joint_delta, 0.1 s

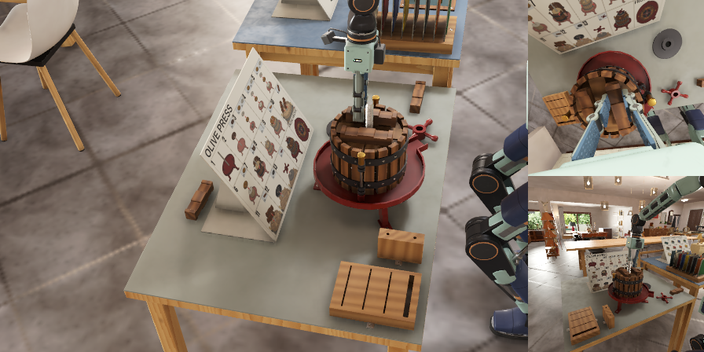R joints -44 28 -23 95 20 57 13, 481 260 242, 0 11 -99, 0 -99 -11, 27. Torso joints 317. Base. Camera 270 1527 1274, 25 -68 -69, -96 -26 -9

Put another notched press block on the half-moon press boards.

R476515484481477518527473 B500500500
